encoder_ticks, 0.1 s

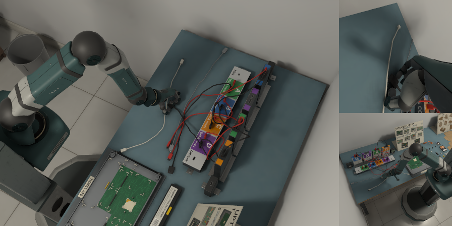R joints 38 53 118 -34 -35, 463 -323 -1, -7 -38 -92, 98 -18 0, 17, tips 17 24 106, 17 70 108, 6 44 74. Torso joints 683. Base. Camera -136 -764 1431, 35 28 -89, 49 -87 -7
2479,2650,3392,1665,1648,17,17,24,106,17,70,108,6,44,74,683,0,0,2048

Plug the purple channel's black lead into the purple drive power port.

2485,2651,3382,1687,1682,17,17,24,107,17,70,108,6,44,74,683,0,0,2048
